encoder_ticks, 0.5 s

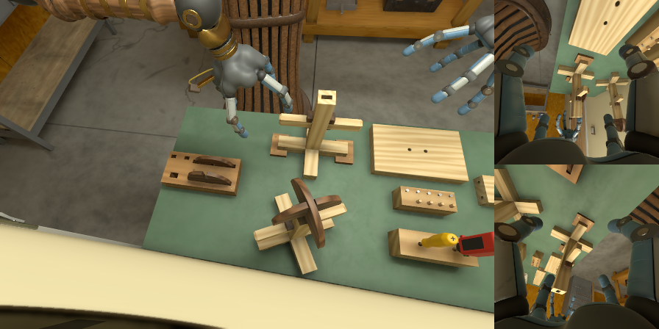R joints 45 78 -97 121 77 -70 -77, 571 -37 270, 6 33 -94, -89 44 10, 163, tips 0 -93 179, 88 0 179, 0 89 179, -88 0 179. L joints 94 61 -86 109 -84 89 68, 530 442 269, 10 -57 -82, 60 69 -41, 195, tips 0 110 179, 110 0 178, 0 -110 178, -109 0 179. Torso joints 469. Base. Camera 990 -24 802, -41 -7 -91, 1 100 -8
2565,2936,940,3426,2926,1247,1173,163,0,-93,179,88,0,179,0,89,179,-88,0,179,3122,2741,1071,3284,1090,3062,2825,195,0,110,179,110,0,178,0,-110,178,-109,0,179,469,0,0,2048

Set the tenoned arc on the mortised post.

2623,2904,953,3396,2944,1245,1317,127,0,-77,179,63,0,178,0,66,179,-65,0,179,3122,2741,1072,3284,1090,3063,2825,195,0,110,179,110,0,179,0,-110,179,-109,0,179,468,0,0,2048
